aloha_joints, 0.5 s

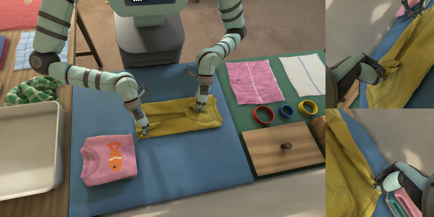R joints 45 42 -62 111 27 -76 85, 498 -86 24, 24 1 -97, 92 30 23, 3, tips 12 32 105, 18 47 106, 3 48 105. L joints 15 37 -34 126 23 -80 65, 440 158 34, 25 -1 -97, -95 20 -24, 4, tips 13 -31 104, 19 -46 105, 3 -49 106. Torso joints 240. Base. Camera 681 -76 681, -37 11 -92, 16 98 6
[0.257, 0.639, -0.593, 2.193, 0.406, -1.402, 1.129, 0.05, 0.013, -0.031, 0.104, 0.019, -0.046, 0.105, 0.003, -0.049, 0.106, 0.794, 0.726, -1.089, 1.930, 0.467, -1.320, 1.488, 0.04, 0.012, 0.032, 0.105, 0.018, 0.047, 0.106, 0.003, 0.048, 0.105, 0.240, 0.000, 0.000, 0.000]

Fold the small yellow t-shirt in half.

[0.290, 0.626, -0.558, 2.205, 0.606, -1.564, 1.142, 0.29, 0.013, -0.021, 0.104, 0.018, -0.057, 0.105, 0.003, -0.058, 0.105, 0.823, 0.723, -1.065, 1.937, 0.658, -1.427, 1.520, 0.29, 0.013, 0.022, 0.104, 0.018, 0.058, 0.105, 0.003, 0.058, 0.105, 0.240, 0.000, 0.000, 0.000]
